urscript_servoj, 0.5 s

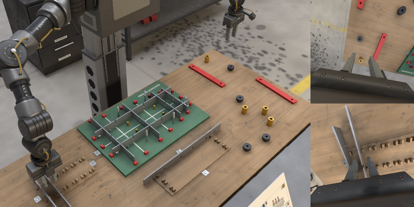R joints 85 71 -123 69 -54 11 -85, 408 -673 44, 0 0 -100, 5 100 0, 28. L joints 113 57 -122 123 -73 4 -27, 422 379 205, 0 0 -100, -1 -100 0, 40. Torso joints 839. Base. Camera 1211 -936 1124, -52 52 -68, 71 71 1
servoj([1.4889, 1.2369, -2.1399, 1.2019, -0.9493, 0.1962, -1.4825]) # right
rq_move(190) # right
servoj([1.9652, 0.9876, -2.1259, 2.1532, -1.2688, 0.0621, -0.4631]) # left
rq_move(163) # left
set_torso([0.839])
set_base([0.000, 0.000, 0.0000])

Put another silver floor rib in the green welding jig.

servoj([1.4520, 1.2210, -2.1398, 1.1802, -0.9175, 0.2061, -1.4777]) # right
servoj([1.9655, 0.9878, -2.1258, 2.1542, -1.2691, 0.0620, -0.4623]) # left
set_base([0.000, 0.000, -0.0003])
